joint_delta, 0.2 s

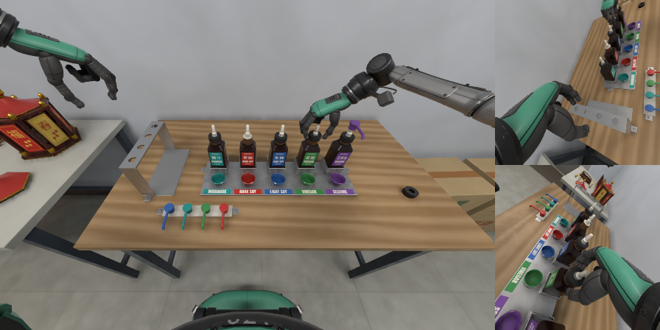R joints 95 48 -91 67 125 -73 -69, 576 -229 180, 0 1 -100, 12 99 1, 45, tips 15 17 125, 24 77 125, 6 77 126, -10 40 67, -21 39 60. L joints 122 72 -98 84 117 -76 -34, 520 368 334, 0 0 -100, -68 73 0, 52, tips 15 -13 124, 24 -80 125, 6 -80 125, -10 -40 66, -22 -39 60. Torso joints 264. Base. Head 0 41. Camera 129 -1 517, 68 0 -74, 0 -100 0

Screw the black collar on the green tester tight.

R488411524359512353305499t500500500i500500500m500500500r500500500l500500500 L500500500501500500500501t500500500i500500500m500500500r500499500l500500500 B500500500
